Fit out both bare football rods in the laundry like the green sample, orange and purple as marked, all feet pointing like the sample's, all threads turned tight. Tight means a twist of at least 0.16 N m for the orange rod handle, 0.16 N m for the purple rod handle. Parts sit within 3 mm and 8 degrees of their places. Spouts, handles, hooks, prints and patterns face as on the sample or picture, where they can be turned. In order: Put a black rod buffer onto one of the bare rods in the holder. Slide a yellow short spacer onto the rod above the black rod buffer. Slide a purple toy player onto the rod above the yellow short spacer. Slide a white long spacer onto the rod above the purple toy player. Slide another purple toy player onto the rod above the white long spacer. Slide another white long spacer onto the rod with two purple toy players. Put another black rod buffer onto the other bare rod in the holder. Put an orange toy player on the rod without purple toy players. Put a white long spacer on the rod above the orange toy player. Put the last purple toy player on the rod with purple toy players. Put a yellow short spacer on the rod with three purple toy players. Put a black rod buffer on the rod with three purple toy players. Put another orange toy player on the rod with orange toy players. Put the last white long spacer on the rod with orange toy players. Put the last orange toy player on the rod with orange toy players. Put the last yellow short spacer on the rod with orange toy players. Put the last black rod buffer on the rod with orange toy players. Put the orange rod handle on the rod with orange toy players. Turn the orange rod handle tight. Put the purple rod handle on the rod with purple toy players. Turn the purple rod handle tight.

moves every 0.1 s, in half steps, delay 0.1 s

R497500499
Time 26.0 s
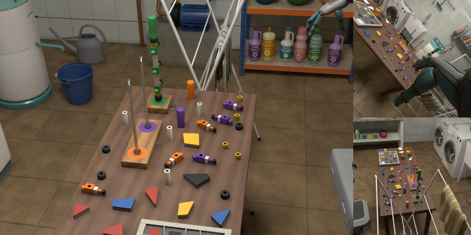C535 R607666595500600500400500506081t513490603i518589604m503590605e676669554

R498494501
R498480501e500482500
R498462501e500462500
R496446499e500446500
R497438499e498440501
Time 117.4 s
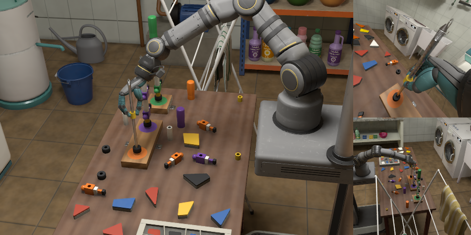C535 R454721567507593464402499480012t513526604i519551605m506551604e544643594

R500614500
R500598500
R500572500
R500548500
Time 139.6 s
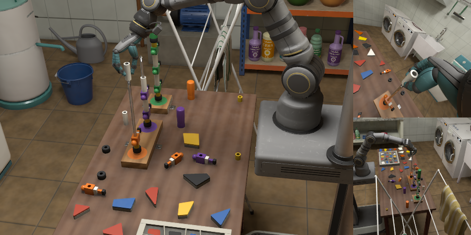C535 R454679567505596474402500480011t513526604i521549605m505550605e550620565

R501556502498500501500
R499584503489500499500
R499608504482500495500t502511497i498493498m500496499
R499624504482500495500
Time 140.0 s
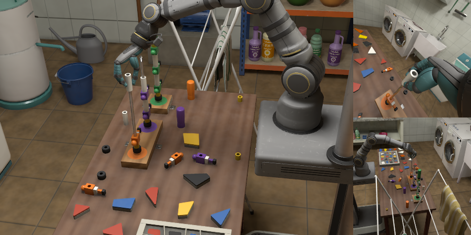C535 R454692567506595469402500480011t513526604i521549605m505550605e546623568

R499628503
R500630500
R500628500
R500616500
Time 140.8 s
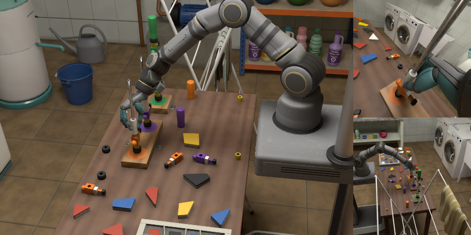C535 R454730567507593464402500480012t513525604i521549606m506550605e536638579

R501510502
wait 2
R500500500
Rt501509497i499495498m500497499
Rt500503500i499498500m500499500
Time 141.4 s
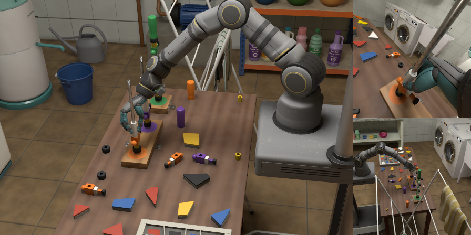C535 R454732567507593465402500480012t513525604i521549606m506550605e535640580

R498502501t500499500i500501500m500501500
R499500504t500499500i500501500
R499498509t500498500i500502500m500502500
R497492518t500498500i500503500m500503500
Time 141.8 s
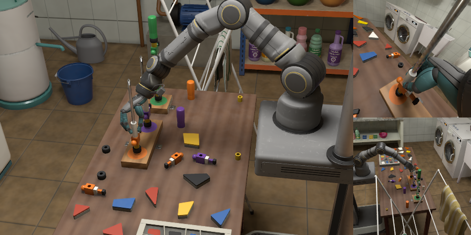C535 R454732568507593465402500480015t513523604i521551606m506551605e535640580

R497480528500502500500t500494500i500507500m500508500
R508456537503508501500t500489500i499513499m500512500
R524430543507516502500t500492500m500511500
R544406538511524501500t500496500i499507500
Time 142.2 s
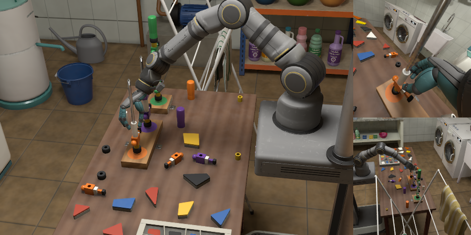C535 R454727573506594465401500483031t513516605i521560606m506560605e538635580

R557392534513532500500i500502500
R566386527513536500500
R569386526515538499500
R571388523514540498500
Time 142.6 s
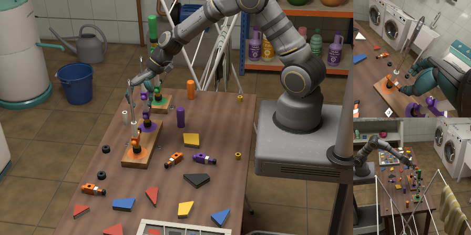C535 R464709579499596472400499502038t513514605i520564605m506564605e553619570

R571392523514542498500
R567396525515544495500
R565404525515544495500
R559414527515544493500
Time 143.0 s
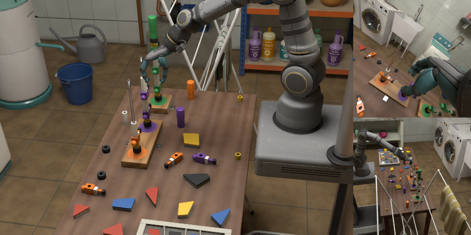C535 R476690583494598482404499528038t513514605i520564605m506565605e571611556

R554426531515544493500
R545440534514544491500
R539456536513544489500
R530476534513544489500
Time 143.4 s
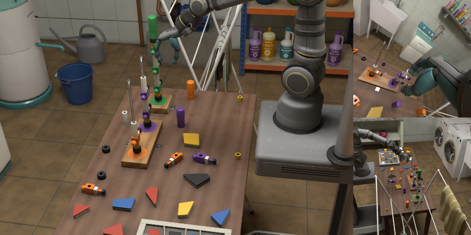C535 R485677589494600492415499552038t513514605i520564605m506565605e581610549

R526494534511544490500
R518514530511544490500
R514530525511544488500
R512550517510544486500
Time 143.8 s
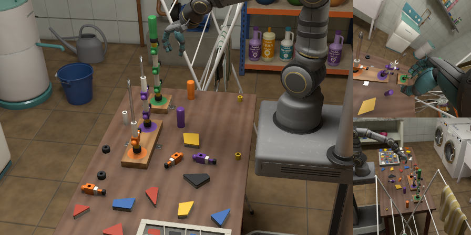C535 R490676594499600499429500571038t513514605i520564605m506565605e581610548

R511566507510542484500
R510578497509542482500
R510586486511542482500
R513592475509542482500
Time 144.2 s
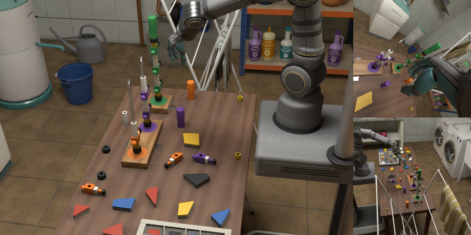C535 R493688596510599504453501588038t513514605i520564605m506565605e571611554

R516596465509542482500
R517598456506542481500
R518600452506542479500
R516602446503540478500
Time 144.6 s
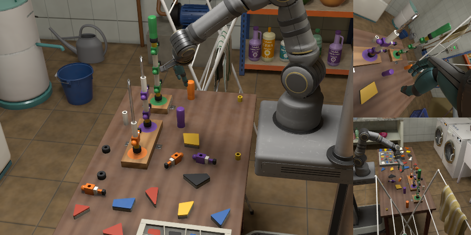C535 R496705589523597505477500597038t513514605i520564605m506565605e556616561

R516604444501540479500
R513604443499540477500
R512604441499542477500
R511604442497542478500e409588511
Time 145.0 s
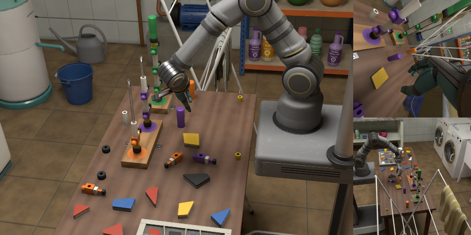C535 R499724579537593499502500600038t513514605i520564605m506565605e538628563

R509602443498540480500e419594510
R505596446496538480500
R501588451494536483500
R498570463493530485500
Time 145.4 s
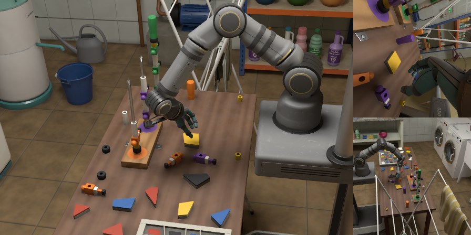C535 R501742569547587487527500596038t513514605i520564605m506565605e525645564

R498550473495522491500
R499526485496512495500
hold
hold
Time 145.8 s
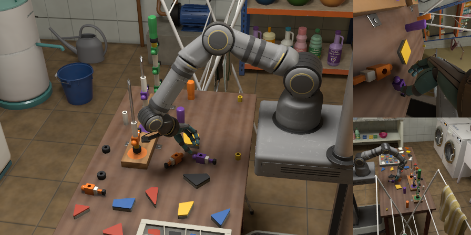C535 R501750564550584479539500592038t513514605i520564605m506565605e521652564

hold
R519518494
R536538488502502499500
R538546488
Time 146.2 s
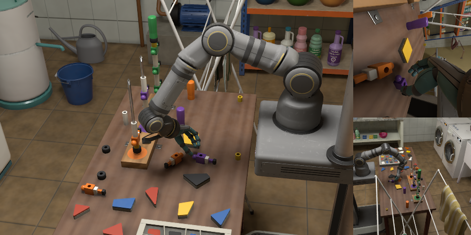C535 R504753563550584479539500592038t513514605i520564605m506565605e521653564

R525540492500500500500
R511524496
hold
hold
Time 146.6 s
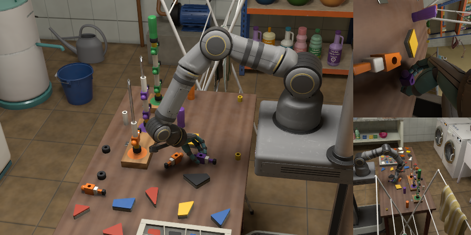C535 R507758561550584479539500592038t513514605i520564605m506565605e520655563

hold
Rt500504500i500497500m500497500
R499500503500502500500t500509500i500491500m500491500
Rt500513500i500488500m500488500
Rt500512500i500487500m500487500
R500498500t500502499i500498499m500498499
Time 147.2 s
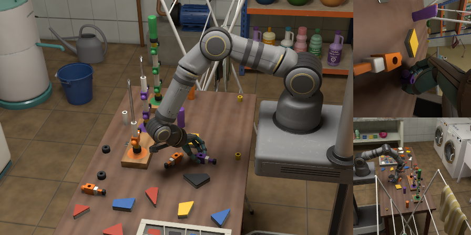C535 R507758562550584478540500592020t513523605i520555606m506555606e520655563

Rt500506497i499497498m499498498
Rt501514495i498495498m499496497
R500496500t502518494i498493498m499493497
R501476502500496500500t502516495
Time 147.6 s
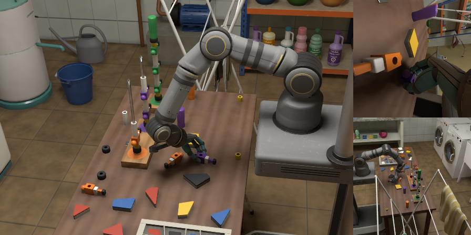C535 R507758561550584478540500592017t513525604i520554605m505554605e520655563

R501456502500490500500i499491497m500492497e513466502
R502452499500478500500e516460497
R502462499500466500500
R499480498500458500500
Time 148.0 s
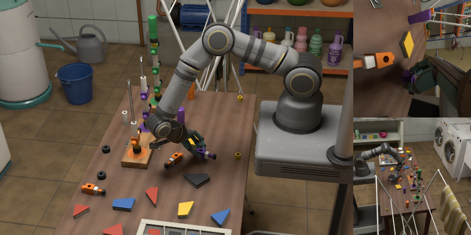C535 R507752562551584483532500595017t513525604i520554605m505554605e522649563

R497490499499454498500
R497494499501454497500
R494488500501454497500
R488472502500454500500
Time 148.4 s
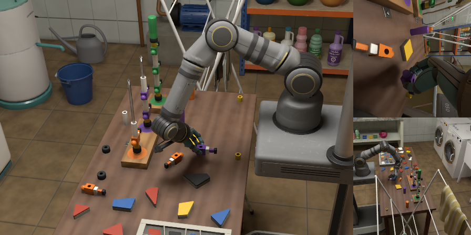C535 R507750562555583498505500600017t513525604i520554605m506554605e523646558

R481452506500454500500
R473430513499454498500e533446498
R468412519501454497500e542440501
R462402527501454496500
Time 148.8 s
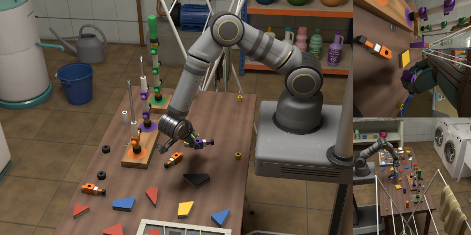C535 R504743563554583511480500598017t513525604i520554605m506554605e527640557

R462396531503454495500
R459396534503454495500
R458396539503454497500
R454398545501454497500
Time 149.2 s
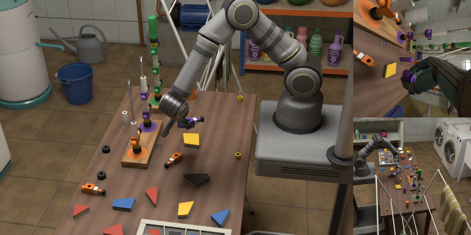C535 R496723569550582529450500587017t513525604i520554605m506554605e539626557

R450398548501452497500
R447400551502452499500
R444402554500452500500
R441404559500454500500
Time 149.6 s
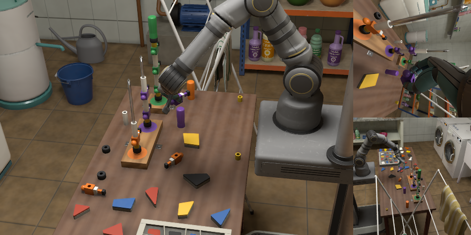C535 R486705578540581543427500568017t513525604i520554605m506554605e551618557

R439406564498454501500
R436408567499454503500
R432410568497454503500
R432414568497456503500
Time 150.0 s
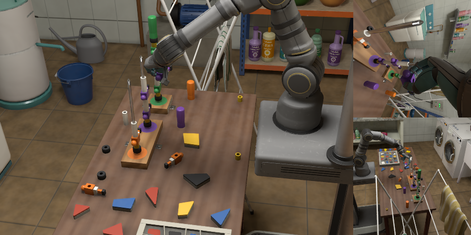C535 R475688589526582551411500545017t513525604i520554605m506554605e559615558

R435422565496458501500
R448438555496466501500
R460456540496476501500
R478474522499486503500
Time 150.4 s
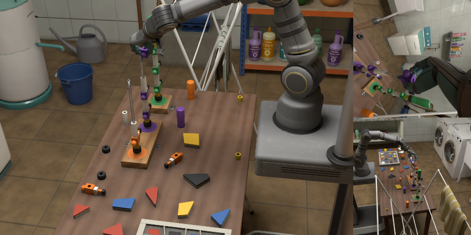C535 R464675600513583554403500523017t513525604i520554605m506554605e559615562

R489490510
hold
hold
hold
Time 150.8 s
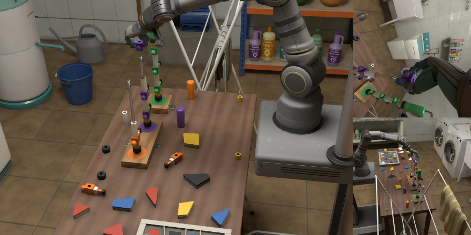C535 R461673602510584554402500519017t513525604i520554605m506554605e559615563

hold
hold
R502500499
Rt500515495
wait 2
R499516503497498499500
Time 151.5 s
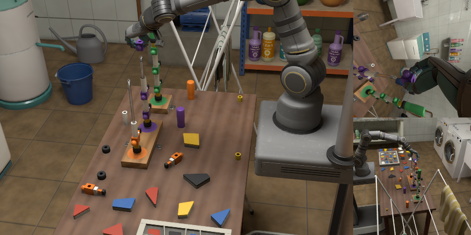C535 R462673601510584554402499519017t512525604i520554605m506554605e559615562

R497532505496496499500
R498540507496494499500
R499536504e496504514
R501530502
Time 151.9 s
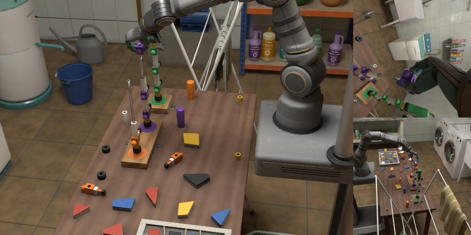C535 R461678602509585552401500517017t512525604i520554605m506554605e558616564

R500530500
R500542500
R500560500502500499500t502515495
R502576499
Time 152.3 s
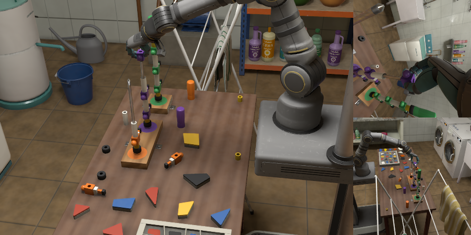C535 R461685602509585553401500516017t512525604i520554605m506554605e556617565

R501584502
R502570499502500499500
R502550499
R502526499
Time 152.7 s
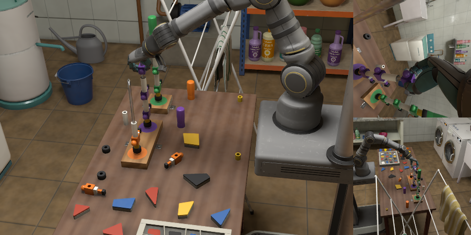C535 R461696602509584553401500516017t512525604i520554605m506554605e552619566

hold
hold
hold
R500502500t501508498i500496499m500496499
Rt500499500i500499500m500499500
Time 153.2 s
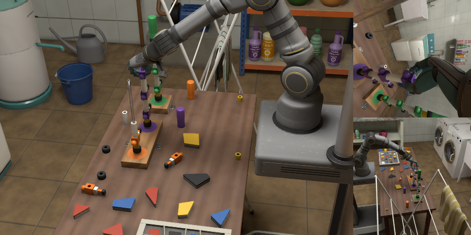C535 R461700602509584554401500516017t512525604i520554605m506554605e551620566

R501502502i500501500m500501500
Rt500499500i500502500m500502500
R502500499t500498500i500502500m500502500
R501498496t500497500i500503500m500503500
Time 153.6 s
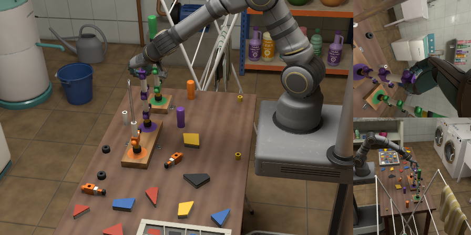C535 R461700602509584554401500516021t512523604i520556605m506556605e551620566

R498494488t501494500i500506500m500507500
R496488480
R495478472t501496501i500504500
R495470466500502500500i500502500
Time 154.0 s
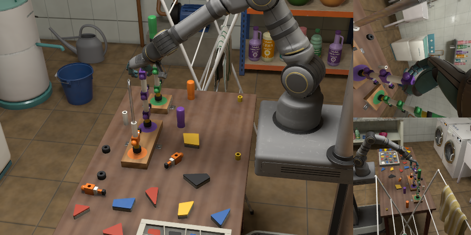C535 R461699599509584554401500516032t512518604i520561605m506562605e551619566

R503468463498510501500
R513474462494518500500t500499500
R528482470492530502500
R539490483490538503500
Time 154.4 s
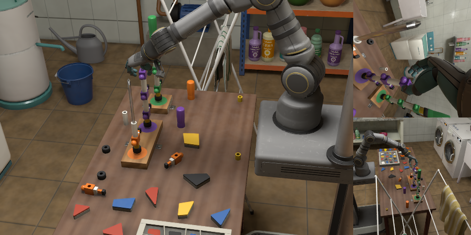C535 R463694592513585551403500525035t512516605i520563605m506563605e553617562

R547500497490542503500
R548506505490544503500
R548510512490544503500
R547514516491544505500
